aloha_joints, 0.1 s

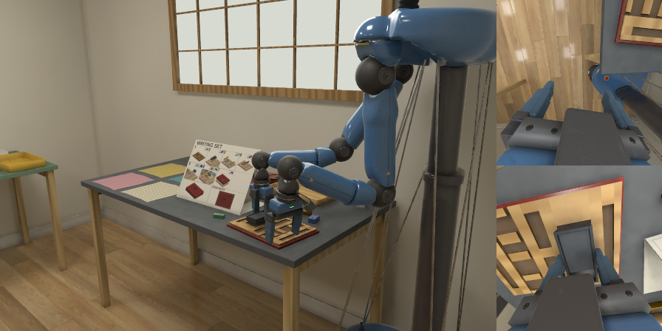R joints -32 29 62 0 -91 -36, 525 65 46, 0 0 -100, 93 -37 0, 58. L joints 43 -12 128 9 -113 -67, 305 377 123, 14 -8 -99, -47 -88 1, 94. Torso joints 738. Base. Camera -161 1503 654, 45 -86 -25, -89 -46 -2
[0.744, -0.207, 2.228, 0.165, -1.969, -1.166, 1.00, -0.562, 0.506, 1.078, 0.001, -1.585, -0.626, 0.62, 0.738, 0.000, 0.000, 0.000]

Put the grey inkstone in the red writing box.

[0.745, -0.208, 2.229, 0.165, -1.969, -1.166, 1.00, -0.562, 0.507, 1.071, 0.001, -1.579, -0.626, 0.51, 0.738, 0.000, 0.000, 0.000]
